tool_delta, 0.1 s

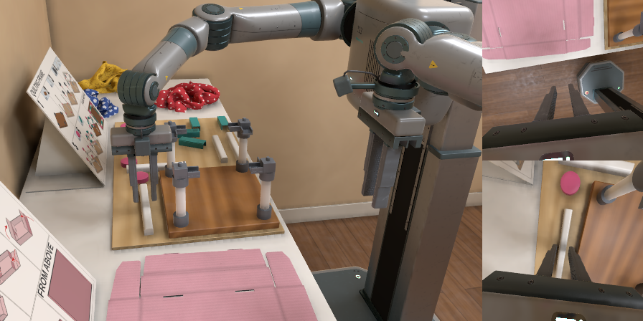R -201 587 975, 0 100 0, 97 0 23, 30. L 247 419 723, 0 100 0, -20 0 98, 31. Base. Camera 640, 2 45 89, 100 -4 0

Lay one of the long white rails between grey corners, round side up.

R500501510501500499500 L500500500 B500500500
